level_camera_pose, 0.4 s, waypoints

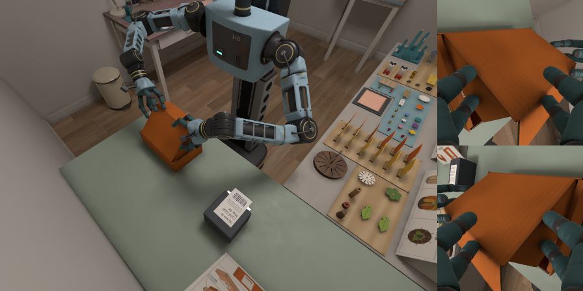R -259 599 609, 39 63 -67, -64 71 30, 69, tips 19 -43 131, 19 43 131, -19 44 131, -19 -45 131. L -133 599 485, -69 63 36, -31 -71 64, 70, tips 18 43 131, 19 -43 131, -19 -45 131, -19 45 131. Base. Camera 752, 0 81 59, 100 0 0
R435650402539563433436571530069t500500500i500500500m500500500r500500500 L467650371431563536469429564070t500500500i500500500m500500500r500500500 B500500500

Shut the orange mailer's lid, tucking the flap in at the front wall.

R439652408520579442428551546070t500499500i500501500m500498500r500505501 L473653375442579518453449572069i500501500m500502500r500494501 B500500499
